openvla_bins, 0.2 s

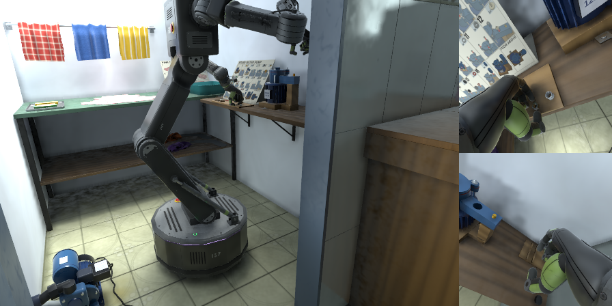R 321 -440 1258, 4 95 32, 87 -19 46, 23, tips 17 21 106, 17 73 107, 6 44 74, -10 40 66, -21 39 60. L 41 -285 1684, 2 94 33, -75 24 -62, 12, tips 17 -27 106, 17 -66 107, 6 -43 74, -10 -41 66, -21 -39 59. Base. Camera 1027, -3 -95 -32

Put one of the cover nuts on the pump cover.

128 128 128 128 128 128 63 128 128 128 128 128 128 128 128 128 128 128 128 128 128 128 128 128 128 128 128 128 16 129 124 128 128 131 128 128 128 128 128 128 128 128 128 128 128 128 128
